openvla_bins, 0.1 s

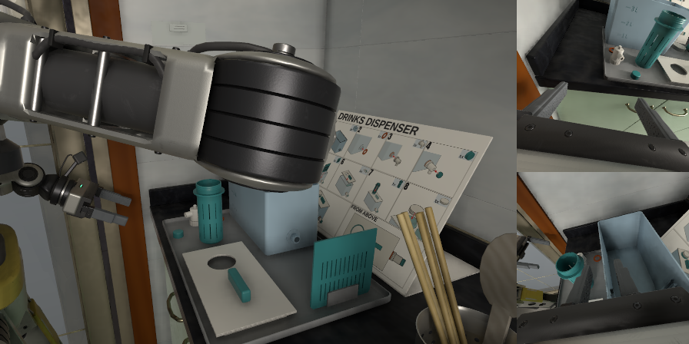R -6 -5 707, -34 25 91, 92 -12 38, 36. L -324 92 828, 86 36 37, 28 27 -92, 110. Base. Camera 1205, -1 -96 -29

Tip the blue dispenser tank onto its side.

126 137 134 128 128 128 83 128 128 128 128 128 128 255 128 128 128
